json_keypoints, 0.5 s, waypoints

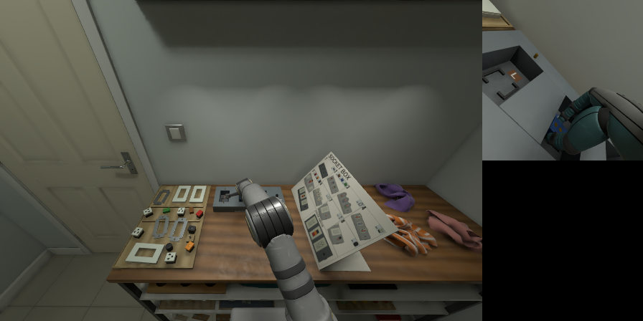R 619 147 27, 2 -2 -100, 100 -3 2, 7, tips 14 26 105, 14 53 106, 6 38 53. Base. Camera 28 159 677, 82 0 -57, 0 -100 0
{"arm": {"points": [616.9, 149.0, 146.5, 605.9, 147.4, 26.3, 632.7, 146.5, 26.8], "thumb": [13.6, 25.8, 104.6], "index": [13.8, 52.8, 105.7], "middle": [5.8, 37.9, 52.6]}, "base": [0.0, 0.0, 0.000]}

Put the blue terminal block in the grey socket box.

{"arm": {"points": [615.7, 148.0, 144.5, 607.3, 147.2, 24.4, 627.3, 146.6, 24.7], "thumb": [14.7, 41.5, 99.7], "index": [15.6, 37.9, 100.1], "middle": [5.8, 37.4, 53.2]}, "base": [0.2, -0.4, 0.000]}
